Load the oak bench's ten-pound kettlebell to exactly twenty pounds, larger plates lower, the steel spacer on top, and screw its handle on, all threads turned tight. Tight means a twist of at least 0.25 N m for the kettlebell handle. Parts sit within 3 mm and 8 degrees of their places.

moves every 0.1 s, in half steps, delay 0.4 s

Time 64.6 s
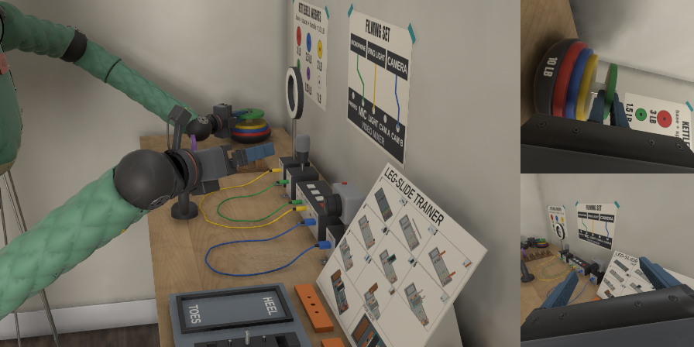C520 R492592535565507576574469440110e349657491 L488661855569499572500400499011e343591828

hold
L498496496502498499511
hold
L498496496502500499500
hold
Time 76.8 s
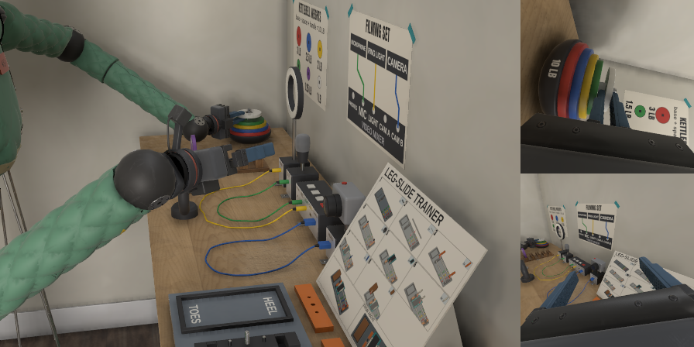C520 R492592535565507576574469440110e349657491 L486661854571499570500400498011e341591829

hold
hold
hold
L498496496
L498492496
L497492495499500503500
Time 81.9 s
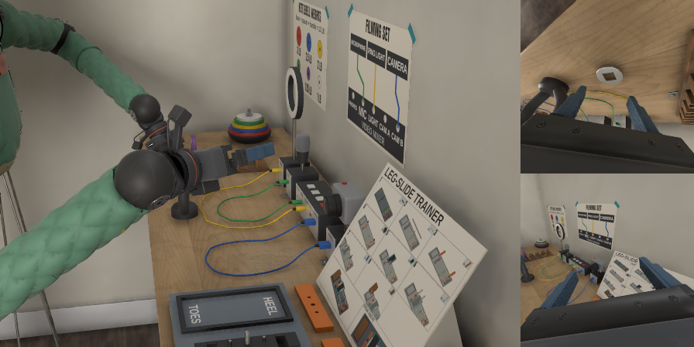C520 R492592535565507576574469440110e349657491 L445673731550582471551500586073e334586831

L500522496
L498512496500500500460
L496504497500500500460
L498502496500500500460
L498500496500500500460
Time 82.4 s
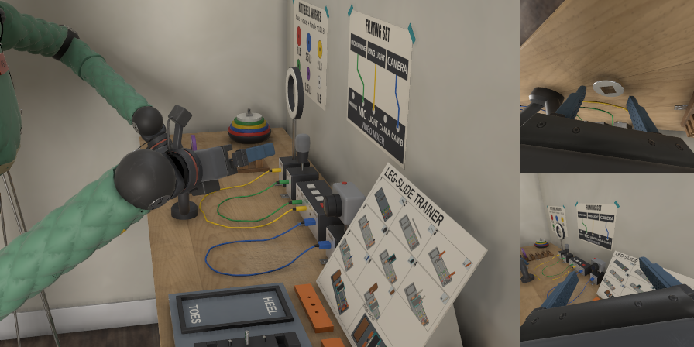C520 R492592535565507576574469440110e349657491 L446682730549582471551500586073e337591829

L498498496500500500490
L498486496500500500490
L499470498500500500490
L498442501500498500500e501468506
L502420508500496500500
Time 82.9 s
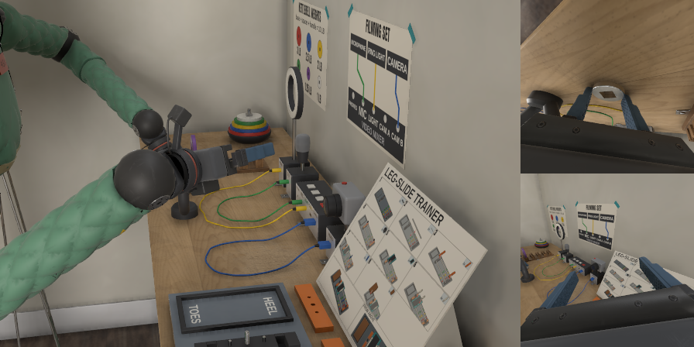C520 R492592535565507576574469440110e349657491 L447683730549582471551500586053e337592829

L511410533500486500500
L521414561500474500500
L530422588500462500500
L536430603500454500500
L538434611502452499500
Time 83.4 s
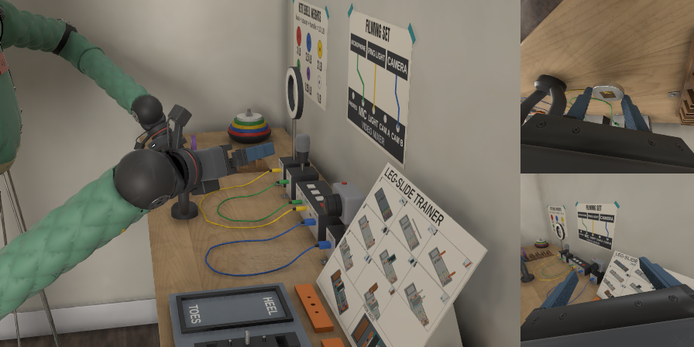C520 R492592535565507576574469440110e349657491 L447671732550582472549501587053e335586831

L540436615502450499500e488476504
L542444618502450499500e497478504
L541454621500450500500
L541472625500452500500
L541486625500452500500
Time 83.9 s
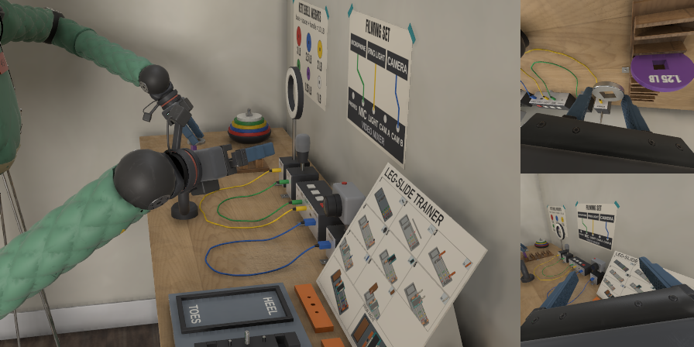C520 R492592535565507576574469440110e349657491 L456652757557582491515501599053e326577833

L541494625502452499500
L542496627503452501500e541508496
L542496627503450501500e547510495
L542496627502450499500e555512493
L540500628500450500500e559520492
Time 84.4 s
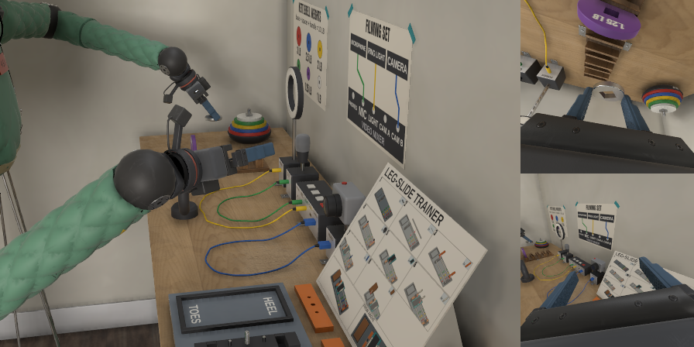C520 R492592535565507576574469440110e349657491 L468644789555582515471501596053e325573834

L539502626500452500500e567520490
L540506628502452499500e577522487
L539512622503454501500e584524483
L538516616503456501500e586528479
L533520602502460499500e592530477
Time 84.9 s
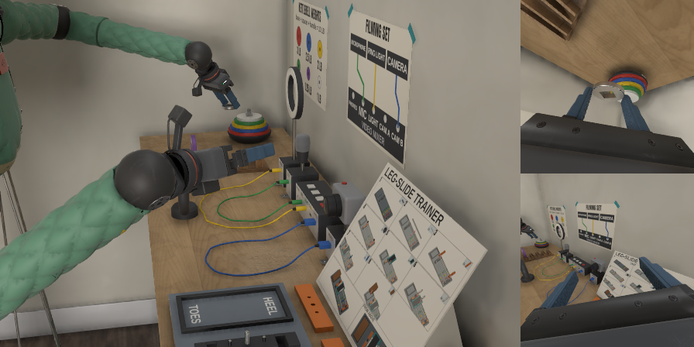C520 R492592535565507576574469440110e349657491 L479643822543582537434501575053e333574833

L526524584502466499500
L519524562500474500500
L511522537500484500500
L506518520502492499500
L503512505
